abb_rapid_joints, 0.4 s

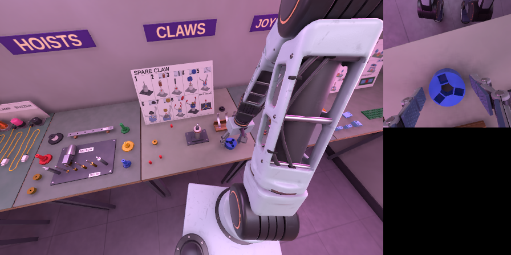R joints -5 25 -10 137 12 19 -34, 356 -24 883, 0 0 -100, -31 95 0, 81. Torso joints 395. Camera -9 143 1520, 56 6 -83, 11 -99 0
MoveAbsJ [-5.4,25.0,-10.2,136.6,12.4,19.0,-33.8], vmax, fine, tool0;
g_MoveTo 80.5;
Set_torso [395.4];

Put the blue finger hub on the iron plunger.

MoveAbsJ [-4.8,25.8,-9.5,136.6,12.8,18.0,-34.2], vmax, fine, tool0;
